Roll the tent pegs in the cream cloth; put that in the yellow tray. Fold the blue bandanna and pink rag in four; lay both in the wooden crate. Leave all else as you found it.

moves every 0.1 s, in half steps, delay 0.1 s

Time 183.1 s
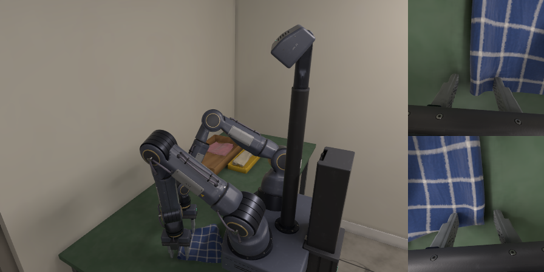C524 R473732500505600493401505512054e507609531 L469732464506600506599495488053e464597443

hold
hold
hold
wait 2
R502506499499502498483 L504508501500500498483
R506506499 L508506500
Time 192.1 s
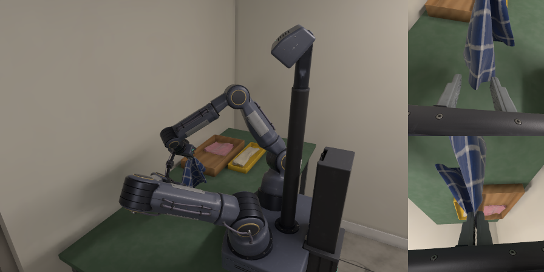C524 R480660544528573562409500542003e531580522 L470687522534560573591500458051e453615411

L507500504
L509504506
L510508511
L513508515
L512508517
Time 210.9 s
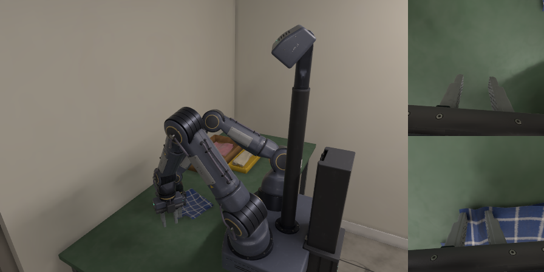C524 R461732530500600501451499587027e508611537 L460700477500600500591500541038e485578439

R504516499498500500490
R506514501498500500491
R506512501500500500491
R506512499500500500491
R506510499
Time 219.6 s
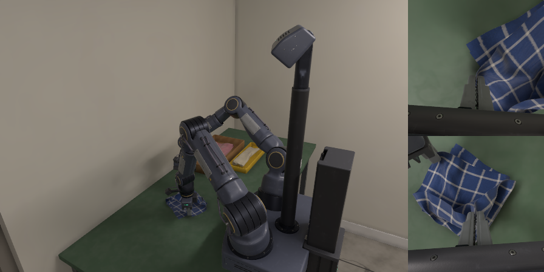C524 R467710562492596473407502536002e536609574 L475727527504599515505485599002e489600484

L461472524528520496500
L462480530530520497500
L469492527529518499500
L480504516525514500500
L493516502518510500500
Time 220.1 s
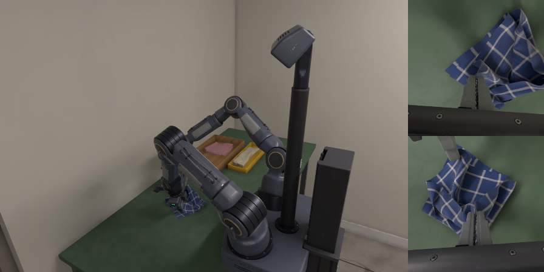C524 R467711562492596473407502536002e536609574 L465722533511592538521460589001e470603467

L502524490512506501500
L506524485506502499500
L508522483
L507516487
L504508493502500500500
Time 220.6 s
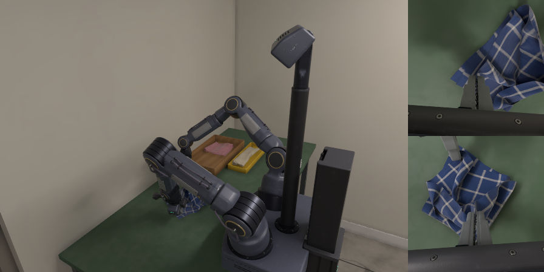C524 R467711562492596473407502536002e536609574 L465728531513589545524454585001e461611461

L503504495
hold
hold
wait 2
R500494500505506497500 L500492498496500499500
R500490502508514494500 L500486498492498500500
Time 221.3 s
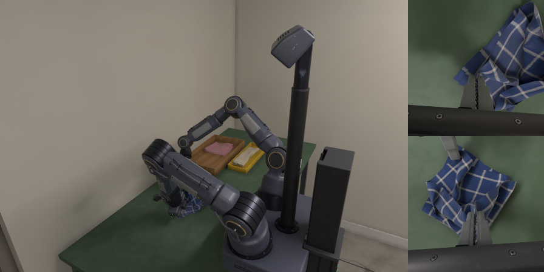C524 R467711562492596473407502536002e536609574 L466729530513588545524453585001e460612460

R499482504514526491500 L499476496487496503500
R500476508520540486500 L498464493481494504500
R495466511524552485500 L498452491475488502500
R495462513524562487500 L496442489472484504500
R494456517517568490500 L494432484475482502500
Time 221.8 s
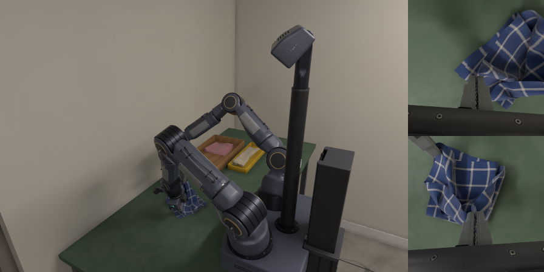C524 R467705564497599490422504563002e532601564 L465721529509594532520467592001e472601468

R493452521512574495500 L490422481477478501500
R491450522507578498500 L486416480479472501500
R491446522502582499500 L487410478479468501500
R491446522500582500500 L487408476481466502500
R491446522500580500500 L487408476483468502500
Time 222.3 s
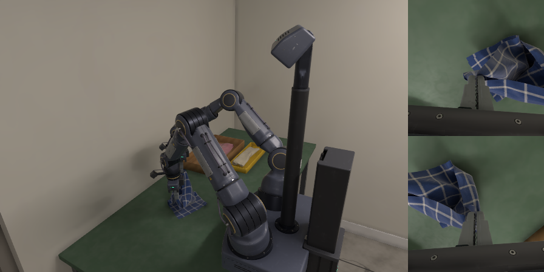C524 R464692570500600500482500598002e530594554 L462700524503599512497488599001e490587469

R491442522500574500500 L484408473485468503500
R491436522500570500500 L480408471487468501500
R491432519500564500500 L481410469494470501500
R492430517500556500500 L479414468498470501500
R492428517500554500500 L477412466498470501500
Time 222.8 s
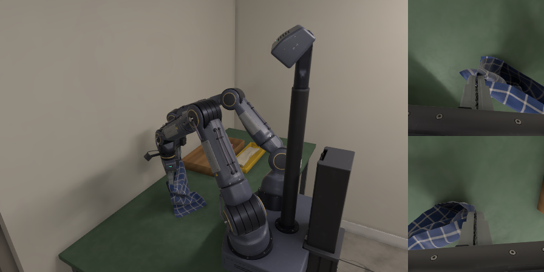C524 R461676577500600500549500587002e530591550 L457675517500600501468499595001e500578463

R492428517500554500500 L477412468498470500500
R492428517500554500500 L475412465500470500500
R492428517500552500500 L477416466500470500500
R493434513500546500500 L481424469500474500500
R493446511500538500500 L483436475500478500500
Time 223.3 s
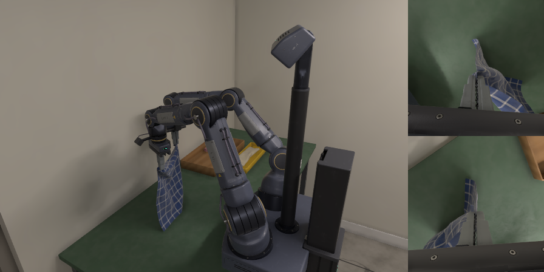C524 R458656582500600500585500552002e529590547 L450651508500600501442499581001e503572453

R496462507500528500500 L488452481498484500500
R499478504500516500500 L495470488498490500500
R501486502500508500500 L498486493
hold
hold
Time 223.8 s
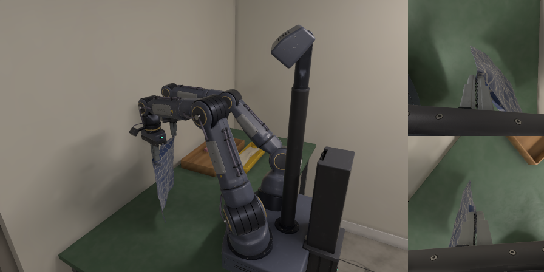C524 R457647584500600500595500531002e527592547 L447640504500600500432500573001e504571450

hold
hold
hold
hold
hold
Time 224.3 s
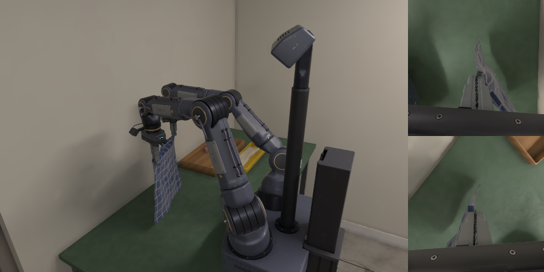C524 R457647584500600500595500531002e527593547 L447640504500600500432500573001e504571450

hold
hold
hold
hold
hold
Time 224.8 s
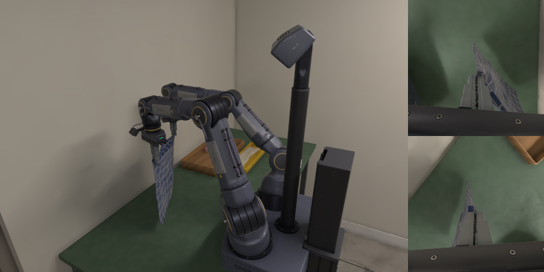C524 R457647584500600500595500531002e527593547 L447640504500600500432500573001e504571450

hold
hold
hold
hold
hold
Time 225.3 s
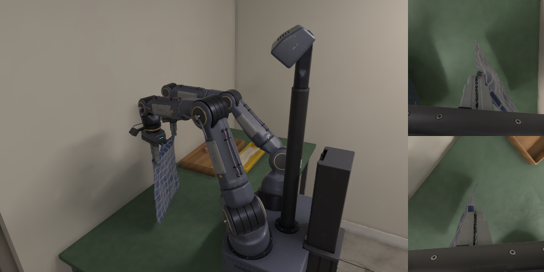C524 R457647584500600500595500531002e527593547 L447640504500600500432500573001e504571450

hold
hold
hold
hold
hold
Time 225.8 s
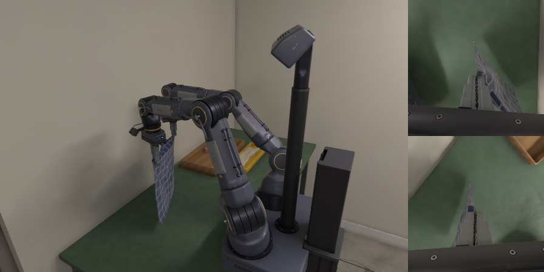C524 R457647584500600500595500531002e527593547 L447640504500600500432500573001e504571450

hold
hold
hold
hold
hold
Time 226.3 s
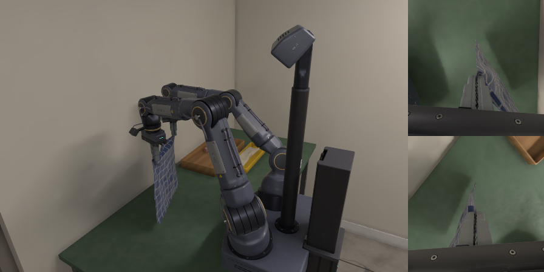C524 R457647584500600500595500531002e527593547 L447640504500600500432500573001e504571450

hold
hold
hold
hold
hold
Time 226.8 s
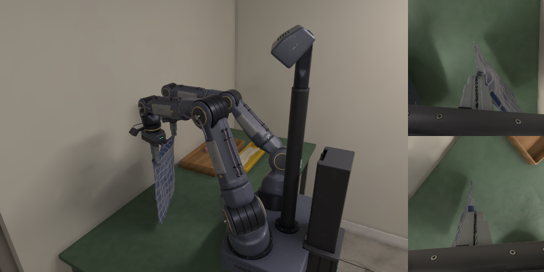C524 R457647584500600500595500531002e527593547 L447640504500600500432500573001e504571450

hold
hold
hold
hold
L503498497
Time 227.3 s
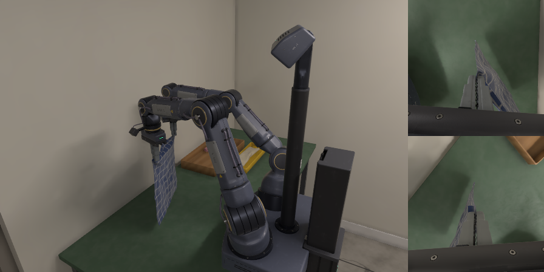C524 R457647584500600500595500531002e527593547 L447640504500600500432500573001e504571450

R508502500 L507500496
R515506499 L514504495
R525510500 L523510491
R535516500 L531516489
R543522500 L540522487
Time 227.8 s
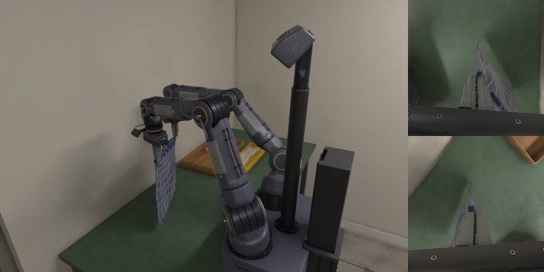C524 R460649584500600500595500531002e529590547 L450641504500600500432500573001e505571449

R547526501 L544528486
R549534499 L546536486
R551542500 L548544487
R553550500503500497500 L550548487499498498500
R556554499501500494500 L553552486499498496500
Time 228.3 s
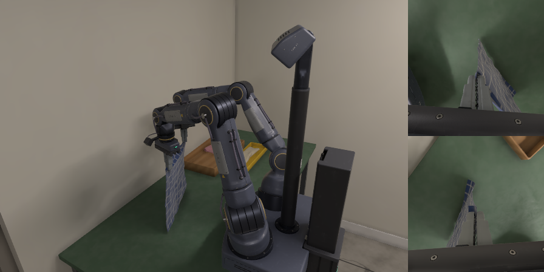C524 R471657583500600499595500532002e539582547 L462650502500600500432500573001e510568444

R560556498501502494500 L557558485498500493500
R564556497501502494500 L561558486498500493500
R564560497501500494500 L563560486498498493500
R562560498501500494500 L561560488497498495500
R560562498502500492500 L559562487497500495500
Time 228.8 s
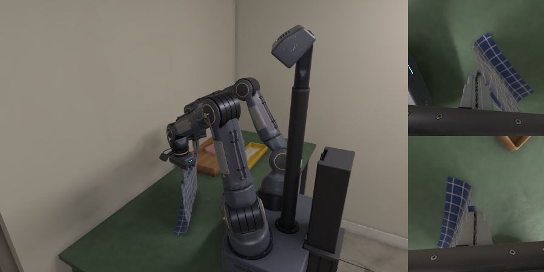C524 R487673581505600499595496531002e546579547 L477666500505600501432503573001e512568443

R560564498502500492500 L559566485498500493500
R558562497501500494500 L557564487498500493500
R560564498501500494500 L557564487498498493500
R554558498501500494500 L552558488498498493500
R546548499501500494500 L544548486497500495500
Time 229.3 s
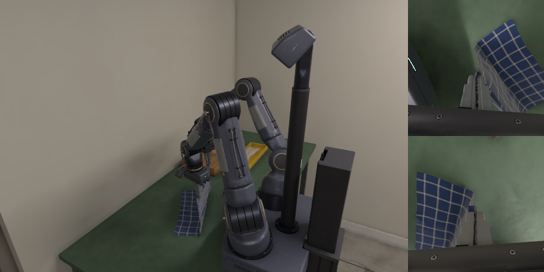C524 R502690579511599498594491532002e546580549 L492683498510599500432507573001e513569450

R533534500 L534536488497500495500
R522520501503500497500 L521522491
R512508503 L510510492
hold
R501500502502500500500
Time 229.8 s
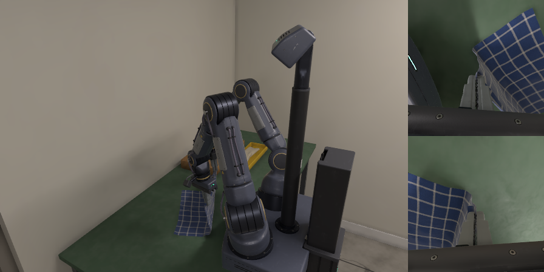C524 R510699578514599498594487531002e545582551 L499691497514599499433510573001e512571455

hold
R503498505
hold
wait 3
R500500502502502499500 L504506493
R499502498501506494500 L506514493497500495500
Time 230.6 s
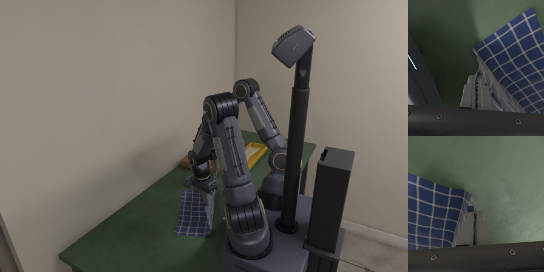C524 R510699578514599498594488531002e545582551 L499691497514599500433510573001e512571455

R493506494502510490500 L501526494496500489500
R483512492503514486500 L495538497495500485500
R471522491503518478500 L482546498496500481500
R460528495504520474500 L469550501495500476500
R450536496505520472500 L454552503496498474500
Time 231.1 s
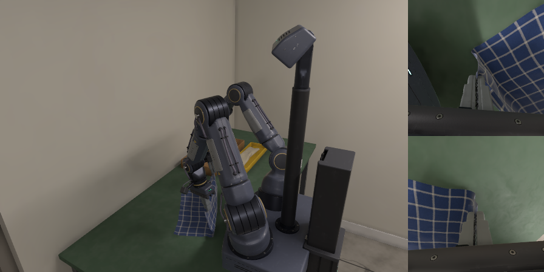C524 R506702577524597497595477521002e535587549 L498699497524597497434518573001e503576461

R447542500504516474500 L448550504498498475500
R449548500502512482500 L450550504498500481500
R452550501502508490500 L452554503499500487500
R456552502501504494500 L456554504
R458554502 L458554504
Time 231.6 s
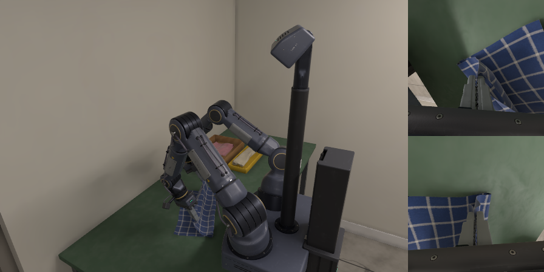C524 R492714577543590495590458507002e515607548 L484714498543590495439533572001e482593470

R462552503 L462550503
R464544504 L465544502
R470534503 L470534503
R479522501 L477524503
R487514501 L485514501
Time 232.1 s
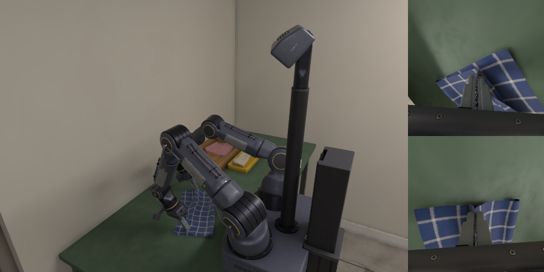C524 R481727578544590495590456507002e508624550 L474727500544590495439533572001e474605474

R492508500 L492508498
hold
L500500500
hold
hold
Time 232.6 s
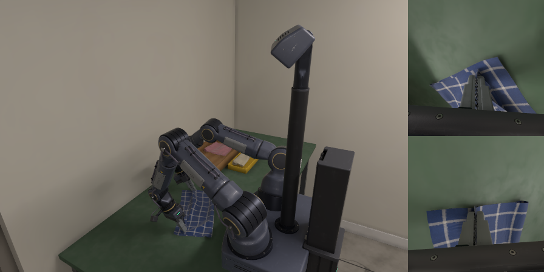C524 R479729578544590495590457507002e507628550 L471729500543590495439533572001e472608475

hold
hold
hold
L504500499
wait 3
R502500499502502509500 L502498499
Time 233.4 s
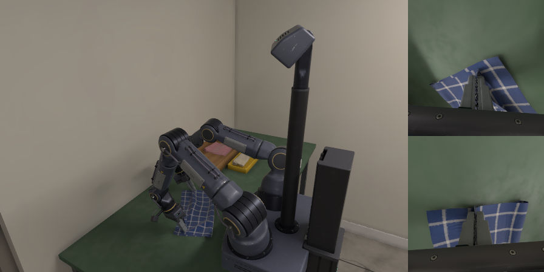C524 R479729578544590495590457507002e507628550 L472729500543590495439533572001e472608475

R505504497504504517500 L506498499
R507506498505504530500 L511498498
R509508498507506541500 L515500497
R511508498508508545500 L517500498
R509508496506508543500 L515498497
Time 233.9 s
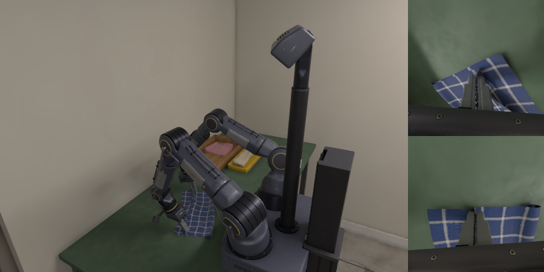C524 R480731578520598498598480501002e512616551 L474730500543590495439533572001e473607475

R507506498506506534500 L511498498
R506506499503504523512 L508500500500500500518
R502506499501502513500 L502500499
R500506500501502502524 L499498498
R494506499500500500500 L497498497
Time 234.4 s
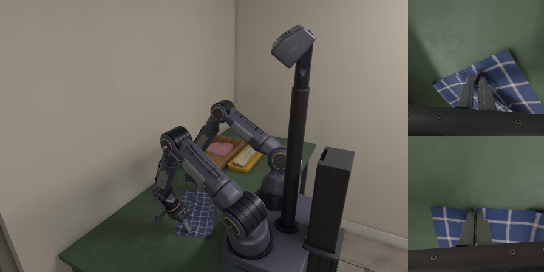C524 R481732578496600501600504497002e520607556 L476730500543590495439533572014e473607475

R488506499500500500536 L497500497
R489508502 L497500497
R489508502 L497498497
R491506502 L491498496
R489504502 L483500494
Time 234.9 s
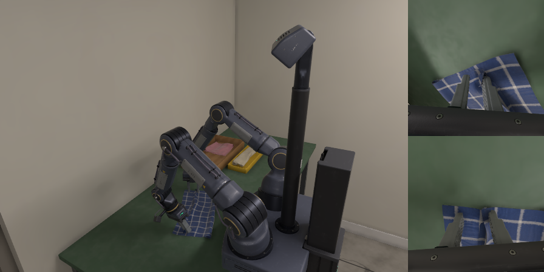C524 R478732578496600501600504496038e518608555 L475729499543590495439533572019e473607475

R487504501 L485500494
R485500501 L489498495
R484492500 L487494495
R477482501500498500500 L483488492
R479464501 L483474494502504500500
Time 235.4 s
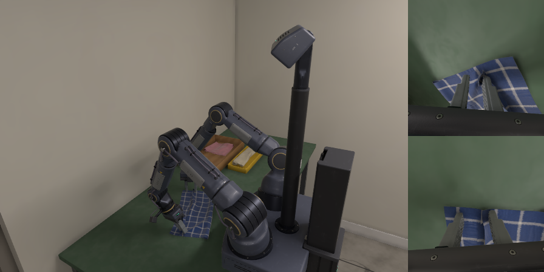C524 R474731579497600501600503496038e517609554 L470729498543590495439533572019e472607474

R486450499500496500500 L484460498504508501500
R504448493500490500500 L488456505510522502500
R522454485500484498500 L490458516518540504500
R539466476501476496500 L492468527527558507500
R550478471499468496500 L492480535533574508500
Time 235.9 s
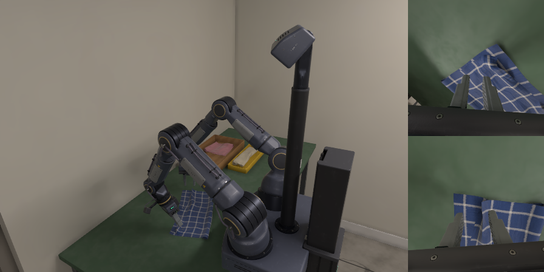C524 R475719577497600501600503506038e521602552 L466719500540592495457524587019e473601470

R557486466499464496500 L491486539535584508500
R559488467499464494500 L490488541533588510500
R557490466499464494500 L491488539531588509500
R558490464499464496500 L490488541529590509500
R560488465499464496500 L491490539526590510500
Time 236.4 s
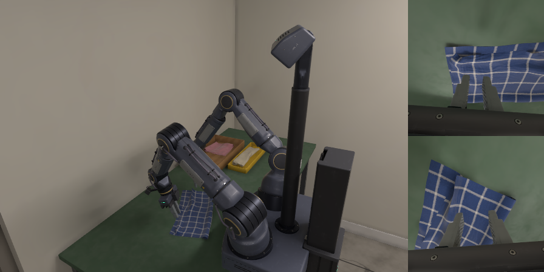C524 R490715568502600500592498539038e529593551 L463715511528596496534494594019e472600467

R559488467497464495500 L491490539526590512504
R553490465497464495500 L493490537522590509500
R546492464499464498503 L495492538520592509508
R532494462498466500500 L498494534519592507500
R519496463500466502500 L503496532517592506505
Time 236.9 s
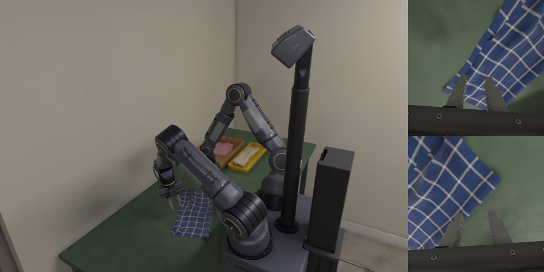C524 R504713559505600500573497568038e537586549 L461713522517599498594485531027e470603467

R509498461499466504500 L509500531516596504500
R502500459501466506504 L511500529514596503504
R497502460500468508500 L512500528512594503500
R498502458500466508500 L512500528514598501505
R498500458501466506500 L512502528512598501500
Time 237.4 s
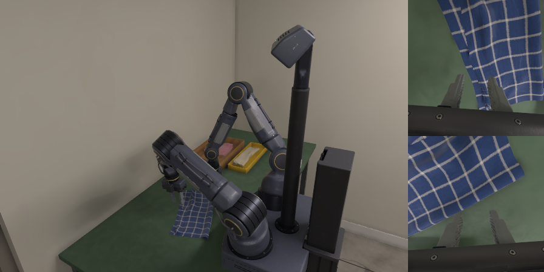C524 R505713548499600500548500588042e538583547 L463713531512599498582489443041e468608469

R496500458502468507500 L512502528512596503500
R497504460502468507500 L512502528512592503500
R499506461502468507503 L512506528510588502500
R498516467502474507500 L511518521508574502500
R499528477501482504500 L508528516506556501503
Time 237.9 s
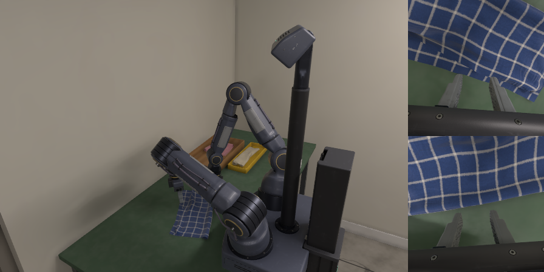C524 R504714538493600501519500598042e536582541 L466715538509600499510498401041e465615471

R499538485501490502500 L504536509504534501500
R499538494502496500503 L503538503502514500500
R501530496500498500500 L500530498
R502520499 L500520498
R502508500 L502508499
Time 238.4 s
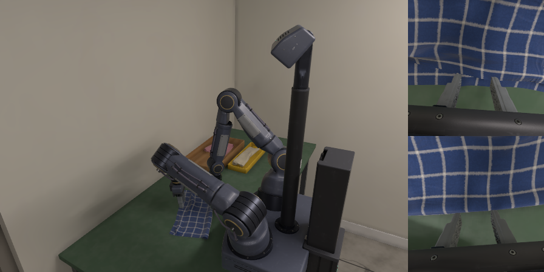C524 R504724535492600501512500599045e526588536 L466724540509600499488500401044e464622475

L502502499
hold
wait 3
R499502496 L500500498500502500500
R497504495500502500500 L499504496500504500500
R494508492500504500500 L495508495502508500500
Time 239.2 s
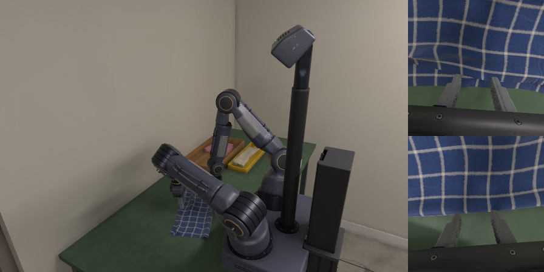C524 R504725535492600501512500599045e524589536 L467725540509600499488500401044e464623475

R491510487500504500500 L493510494501510502500
R489514487500504498500 L494514492500512502500
R489516487500506498500 L496516493500512502500
R492518490 L495518495500510502500
R496518493500502500500 L497518495
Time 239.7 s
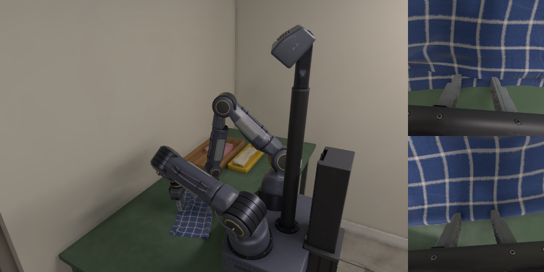C524 R501728533493600501516500599045e520593533 L465728539507600498478500402044e463625475

R497518495 L499518498502502500500
R499518498 L500516500502502500500
R500512498 L502510499
R502510500 L502510499
R502510500 L502512499
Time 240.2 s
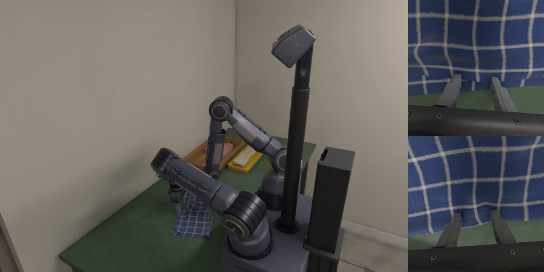C524 R500732532493600501517500599045e517596532 L464732538506600499475500403045e463628476

hold
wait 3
R502512500500500500490 L502512499500500500490
R502512500500500500490 L502514499500500500490
R502514500500500500490 L502514499500500498490
R502512500 L502512499
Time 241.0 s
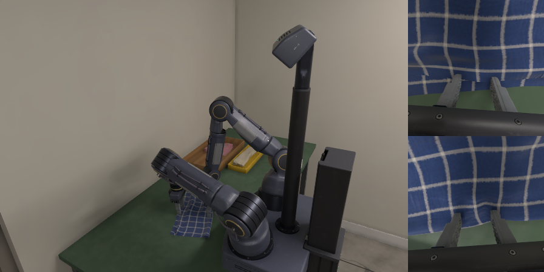C524 R500732532493600501517500599044e517596532 L464732538506600499476500403044e463628476

R502512500500500500490 L503512497500500498490
R502512500500500500490 L503512497500500500490
R502514500500500500490 L502514499500500500490
L504514499500500498490
R504514501500500500490 L504514499499500498490
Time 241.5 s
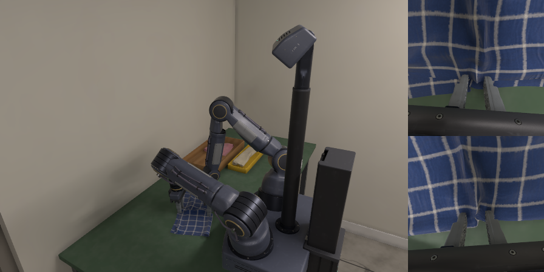C524 R500732532493600501517500599027e517596532 L464732538506600499476500403023e463628476

R504514501500500500490 L503514497499500498492
R504512501500500500490 L503512497500500500493
R504510501 L503510495
R504508501500502500491 L503508495
R504506499500502500491 L503506495
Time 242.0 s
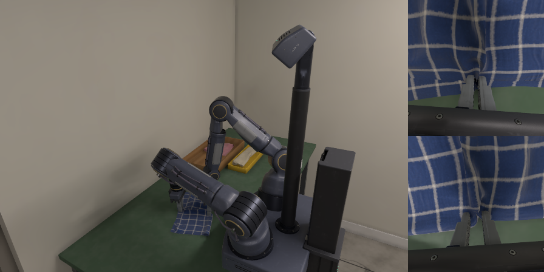C524 R500732532493600501517500599017e517596532 L464732539506600499475501403006e463628476

R502504499500500500500 L501504494
R502498499500500500495 L501500496
R504492499 L503492497498500500495
R504478499 L503478497
R502466499 L502464499
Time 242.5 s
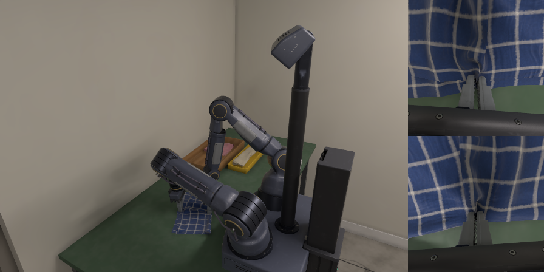C524 R500731532493600501518500598002e517595532 L464731538506600498475500403005e463627475

R502462499 L502460499
R502464500 L502464499
R500472500 L500472498
R500482498 L502484500
L502492500
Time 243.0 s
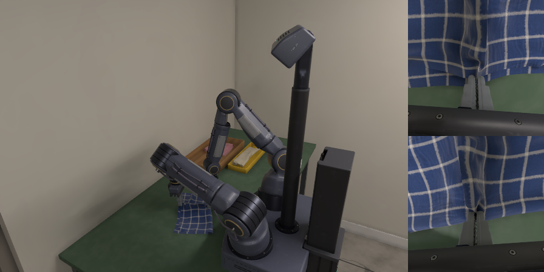C524 R500722532493600501518500598002e525588534 L464722538506600498475500403002e463621473

hold
hold
hold
R501490502500498500500 L500490498500496500500
R502478507500494500500 L500478500500494500500
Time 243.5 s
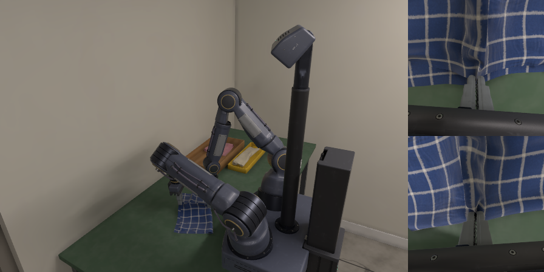C524 R500721532493600501518500598002e526587534 L464721538507600498476500403002e463621473

R505458514500490502500 L501458502500488498500
R506442520500488502500 L501442504500482498500
R504428526502484500500 L501428506500478498500
R505422532502480500500 L501420506500474500500e508466485
R501424539500474500500 L504422507500468500500
